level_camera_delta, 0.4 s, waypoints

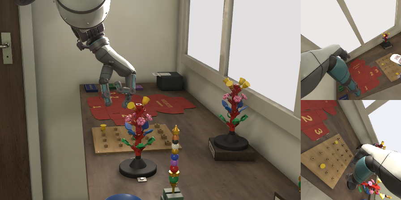R -96 325 1123, -3 90 -43, 94 17 29, 16, tips 22 32 153, 23 83 155, 9 55 93. L -212 -74 1423, 0 100 0, -97 0 -24, 119, tips 22 14 152, 30 -130 154, 6 -130 154. Camera 463, 1 27 96, 100 -2 0

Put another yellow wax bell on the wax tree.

R451561554513519475499t500500500i500500500m500500500 L500500500
